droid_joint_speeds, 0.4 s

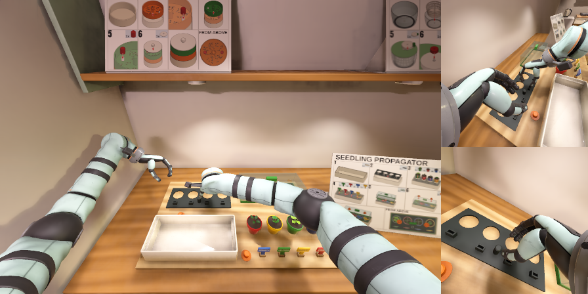R joints 79 16 -75 67 60 -67 108, 592 87 87, 3 32 -95, 100 -9 0, 30, tips 13 18 104, 18 61 105, 4 61 106. L joints 59 38 -10 55 127 -119 30, 567 227 200, -48 -45 -76, -76 64 10, 32, tips 12 -17 104, 18 -61 105, 4 -62 105. Torso joints 303. Base. Camera 123 2 596, 86 0 -51, 0 -100 0

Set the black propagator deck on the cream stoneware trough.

[-0.11, -0.22, -0.05, -0.34, -0.16, 0.24, -0.13, 0.63, 0.000, 0.000, 0.000, 0.000, 0.000, 0.000, 0.000, 0.000, 0.000, 0.00, 0.00, 0.00, 0.00, 0.00, 0.00, 0.00, 0.60, 0.000, 0.000, 0.000, 0.000, 0.000, 0.000, 0.000, 0.000, 0.000, 0.000, 0.000, 0.000, 0.000]
